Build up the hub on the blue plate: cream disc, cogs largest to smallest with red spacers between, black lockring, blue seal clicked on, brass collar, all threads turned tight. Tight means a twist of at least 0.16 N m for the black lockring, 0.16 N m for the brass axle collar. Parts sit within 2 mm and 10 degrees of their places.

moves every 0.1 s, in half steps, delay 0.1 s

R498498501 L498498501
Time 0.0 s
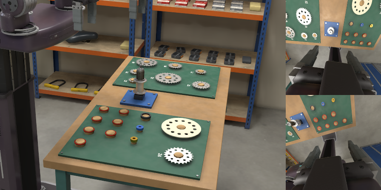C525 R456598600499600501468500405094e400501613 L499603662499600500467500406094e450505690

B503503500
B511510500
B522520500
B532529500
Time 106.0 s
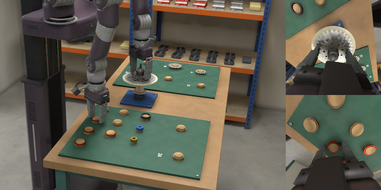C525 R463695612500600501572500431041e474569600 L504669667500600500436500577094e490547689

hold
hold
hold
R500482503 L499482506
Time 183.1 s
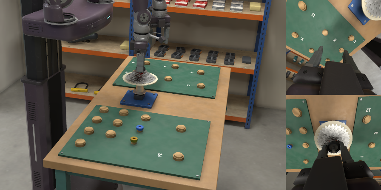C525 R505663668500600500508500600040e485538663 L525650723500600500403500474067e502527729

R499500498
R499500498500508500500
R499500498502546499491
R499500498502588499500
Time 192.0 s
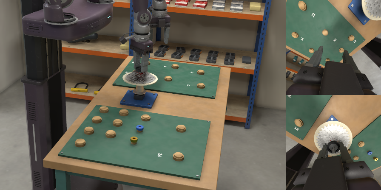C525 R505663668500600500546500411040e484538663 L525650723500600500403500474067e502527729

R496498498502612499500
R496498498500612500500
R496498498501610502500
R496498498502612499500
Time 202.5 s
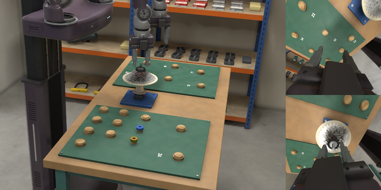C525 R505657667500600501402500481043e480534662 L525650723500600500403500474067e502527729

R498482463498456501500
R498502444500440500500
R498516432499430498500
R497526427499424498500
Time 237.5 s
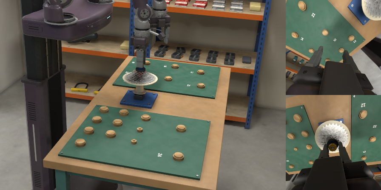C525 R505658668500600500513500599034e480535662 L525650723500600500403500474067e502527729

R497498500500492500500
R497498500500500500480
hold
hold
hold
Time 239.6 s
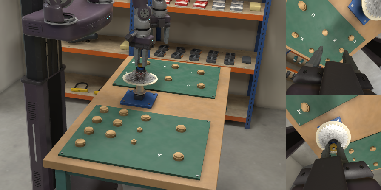C525 R505658668500600499579500438023e480535663 L525650723500600500403500474067e502527729

R497500503502612499500
R497500503502612499500
R497500503502612499500
R495500504502612499500
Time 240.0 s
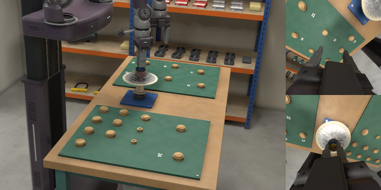C525 R505658668500600499518499402023e480535663 L525650723500600500403500474067e502527729

R495500504502612499500
R495500504503610500500
R497500505503610500500
R497500505502612499500
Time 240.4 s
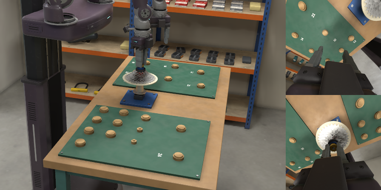C525 R505658667500600499440499420023e480535662 L525650723500600500403500474067e502527729

R497500505502612499500
R498500507502612499500
R498500507502612499500
R498500507503610497500
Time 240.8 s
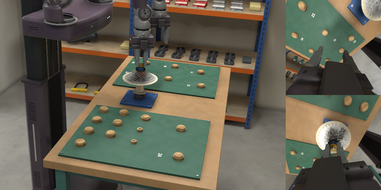C525 R505658667499600499401499490023e480535662 L525650723500600500403500474067e502527729

R499500506503612497500
R499500506502612499500
R501500507502612499500
R501500507502584499500
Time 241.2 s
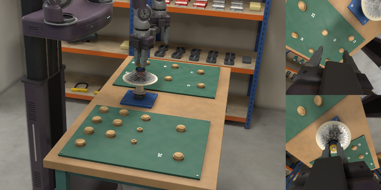C525 R505658667499600500432500573023e480535662 L524650723500600500403500474067e502527729

R502500506502538499500
hold
hold
R498498501500500500500
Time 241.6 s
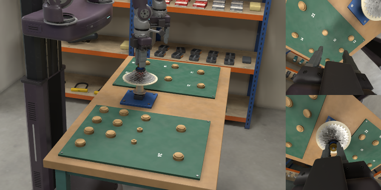C525 R505658668499600500454500589023e480536662 L524650723500600500403500474067e502527729

hold
hold
hold
R497498500500500500500
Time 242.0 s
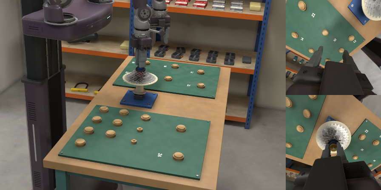C525 R505658668499600500455500589023e480535662 L525650723500600500403500474067e502527729

hold
hold
hold
R497498500500500500511
hold
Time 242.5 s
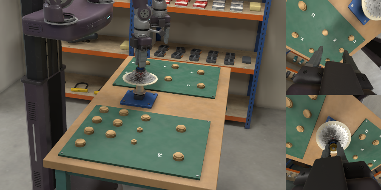C525 R505658668499600500455500589023e480535662 L525650723500600500403500474067e502527729

hold
hold
R497500500500498500500
R498500501502464499500
R501500504502420499500
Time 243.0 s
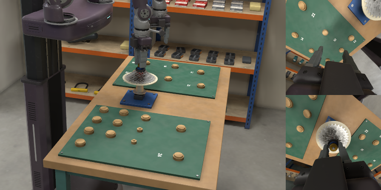C525 R505658668499600500455500589034e480535662 L525650723500600500403500474067e502527729

R501498504502396499500
R498498501500390500500
R499498498499388498500
R499498498500388500500
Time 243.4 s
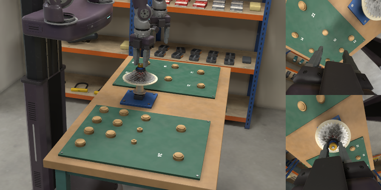C525 R505659668500600500405500531034e480536662 L525650723500600500403500474067e502527729

R497498500500388500500
R497500500500388500500
R497500500500388500500
R497498500500388500500
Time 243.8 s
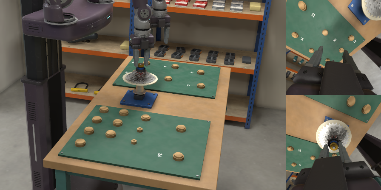C525 R505659668500600500408500461034e480536662 L525650723500600500403500474067e502527729

R497498500499388498500
R497498500499390498500
R497498500498390501500
R499498498498388501500
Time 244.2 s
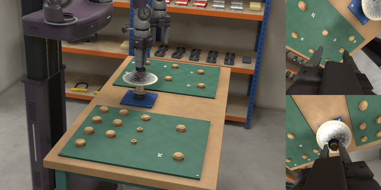C525 R505658668500600500476500403034e480535663 L525650723500600500403500474067e502527729

R499500498500388500500
R497500500500388500500
R497498500499388498500
R497498500499388498500
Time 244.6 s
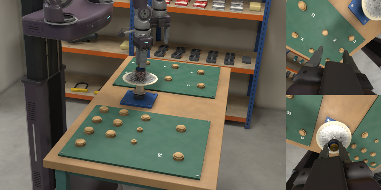C525 R505659668500600500546500411034e480536662 L525650723500600500403500474067e502527729

R497498500500390500500
R499498498500390500500
R499498498499388498500
R499498498499388498500
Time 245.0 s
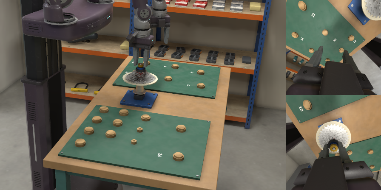C525 R505659668500600500596500473034e480535662 L525650723500600500403500474067e502527729

R497498500500388500500
R497500500498388501500
R497500500499388498500
R497498500499390498500
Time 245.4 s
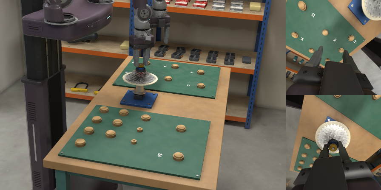C525 R505659668500600500579500561034e480535662 L525650723500600500403500474067e502527729

R497498500500388500500
R497498500500390500500
R499498498500420500500
R499498498500464500500
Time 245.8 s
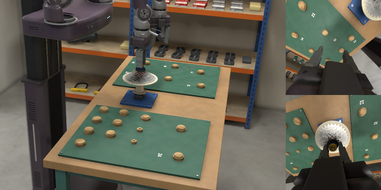C525 R505659668500600500519500598034e480535662 L525650723500600500403500474067e502527729

hold
R497500500500502500480
hold
hold
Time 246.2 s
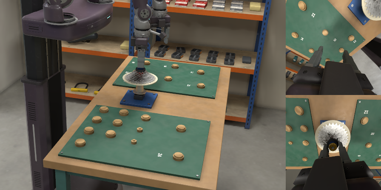C525 R505659668500600500504500600030e480535662 L525650723500600500403500474067e502527729

hold
hold
R498498504502532499500
R498498504502578499500
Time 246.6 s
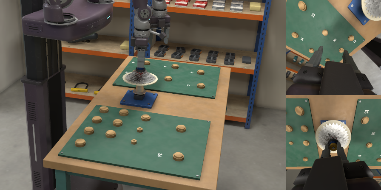C525 R505659668500600500506500600025e480535662 L525650723500600500403500474067e502527729

R498498504500606500500
R498498504500612500500
R498498504502612499500
R498498504502614499500
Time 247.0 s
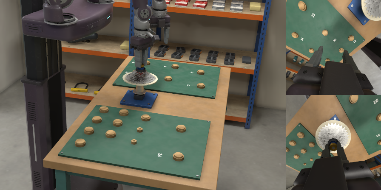C525 R505659668500600500572500569025e480535662 L525650723500600500403500474067e502527729

R498498504502614499500
R498498504502612499500
R499498506502614499500
R499498506502614499500
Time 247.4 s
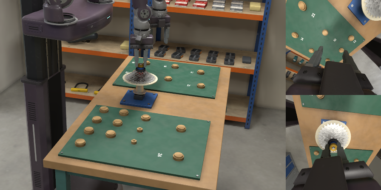C525 R505659668500600499599500484025e480535663 L525650723500600500403500474067e502527729

R498498504502614499500
R498498501503612500500
R497498500503612500500
R496498501502612499500
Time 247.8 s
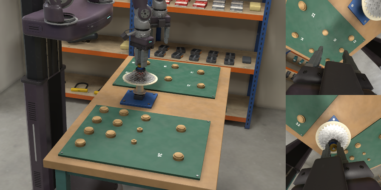C525 R505659668500600500563500423023e480536663 L525650723500600500403500474067e502527729

R497498503500612500500
R495498504502612499500
R495498504502612499500
R495498504503612500500
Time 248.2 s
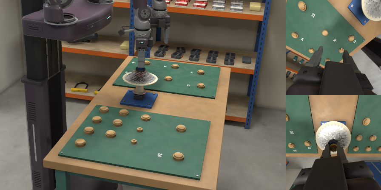C525 R505659668500600499486499401023e480536663 L525650723500600500403500474067e502527729

R495498504503612500500
R497498505503612500500
R497498505503612500500
R497498505502612499500
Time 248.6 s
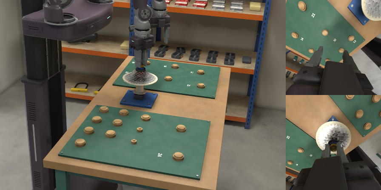C525 R505659667500600499418499443023e480536662 L525650723500600500403500474067e502527729

R498498507502612499500
R498498507502612499500
R498498507502612499500
R499498508503612497500
